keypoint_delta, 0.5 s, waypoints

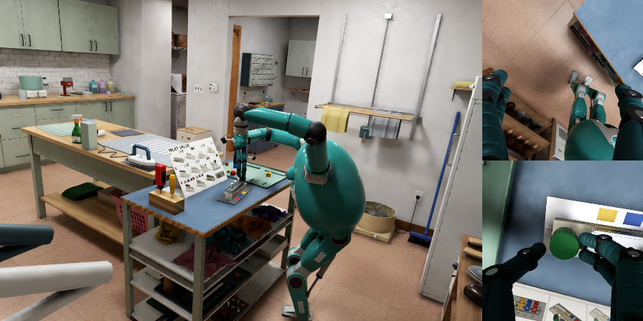R 58 682 1908, 6 100 -1, -18 0 -98, 40, tips 0 -29 146, 12 28 146, -12 28 146. L 19 441 1337, 0 100 0, -19 0 98, 126, tips 0 75 145, 12 -74 147, -12 -74 147. Base. Camera 1597, 2 29 96, 100 -7 0

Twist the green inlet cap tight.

R503500492429499493557499538t500500500i500500500m500499500 L500500499501500500499501500
